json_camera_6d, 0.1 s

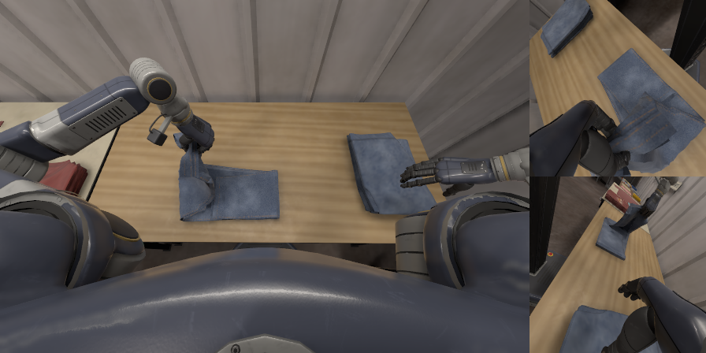R 479 36 524, 0 41 91, -96 -25 11, 96, tips 15 -12 123, 21 106 124, 4 107 126, -12 107 122, -28 105 102. L -221 -79 562, -48 35 80, -88 -20 -44, 6, tips 16 -25 123, 20 -46 124, 5 -46 125, -12 -47 122, -28 -88 109. Base. Head 0 66. Camera 1537, -1 -41 -91
{"right": {"position": [0.479, 0.036, 0.524], "rotation": [-0.271, 0.880, -0.391, -0.963, -0.246, 0.112], "gripper": 0.096, "thumb": [0.015, -0.012, 0.123], "index": [0.021, 0.106, 0.124], "middle": [0.004, 0.107, 0.126], "ring": [-0.012, 0.107, 0.122], "little": [-0.028, 0.105, 0.102]}, "left": {"position": [-0.221, -0.079, 0.562], "rotation": [-0.004, 0.914, -0.405, -0.878, -0.197, -0.437], "gripper": 0.006, "thumb": [0.016, -0.025, 0.123], "index": [0.020, -0.046, 0.124], "middle": [0.005, -0.046, 0.125], "ring": [-0.012, -0.047, 0.122], "little": [-0.028, -0.088, 0.109]}, "base": [0.000, 0.000, 0.000], "head": [0.001, 1.150]}

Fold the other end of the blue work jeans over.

{"right": {"position": [0.475, 0.035, 0.523], "rotation": [-0.270, 0.880, -0.390, -0.963, -0.245, 0.116], "gripper": 0.096, "thumb": [0.015, -0.012, 0.123], "index": [0.021, 0.107, 0.125], "middle": [0.004, 0.106, 0.126], "ring": [-0.012, 0.107, 0.121], "little": [-0.028, 0.105, 0.102]}, "left": {"position": [-0.225, -0.079, 0.562], "rotation": [-0.003, 0.914, -0.405, -0.879, -0.195, -0.435], "gripper": 0.000, "thumb": [0.017, -0.038, 0.120], "index": [0.020, -0.038, 0.120], "middle": [0.004, -0.043, 0.123], "ring": [-0.012, -0.047, 0.122], "little": [-0.028, -0.089, 0.109]}, "base": [0.000, 0.001, 0.000], "head": [0.001, 1.149]}
